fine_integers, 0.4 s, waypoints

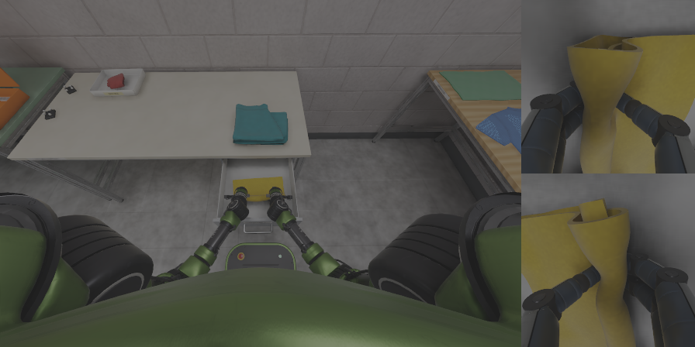R 435 -74 647, 28 0 -96, -96 1 -28, 8, tips 0 -13 143, 12 13 147, -12 12 148. L 435 96 647, 27 0 -96, 96 -1 27, 5, tips 0 11 144, 12 -11 147, -12 -10 147. Base. Head 0 62. Camera 96 0 1575, 47 0 -88, 0 -100 0
43473,-7392,64673,-20658,20764,-2889,810,0,-1282,14300,1152,1317,14748,-1151,1160,14753,43546,9630,64654,20833,20667,2910,482,0,1137,14398,1151,-1067,14679,-1152,-1043,14716,0,0,0,-9,10826

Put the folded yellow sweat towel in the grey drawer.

43208,-7310,64861,-20654,20816,-2848,7627,0,-4676,14547,1152,4703,14572,-1152,4680,14590,43302,9772,64846,20826,20677,2897,7559,0,4635,14539,1152,-4628,14570,-1151,-4612,14546,0,20,1,-19,10825
